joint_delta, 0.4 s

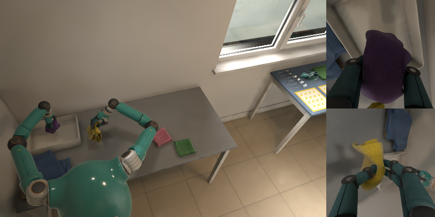R joints 61 59 -31 104 106 -79 -39, 457 -117 231, -1 66 -75, -1 75 66, 7, tips 0 -15 144, 12 11 147, -12 9 146. L joints 99 39 -81 57 -86 84 9, 618 151 164, 7 2 -100, 86 -50 5, 5, tips 0 15 144, 12 -8 145, -12 -7 145. Torso joints 475. Base. Camera -570 -83 1567, 57 -31 -76, -41 -91 7

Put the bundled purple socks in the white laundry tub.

R499499500499500500498493t500513494i500487495m500489495 L501491474494514477664495t500490496i500508497m500508497 B500500500
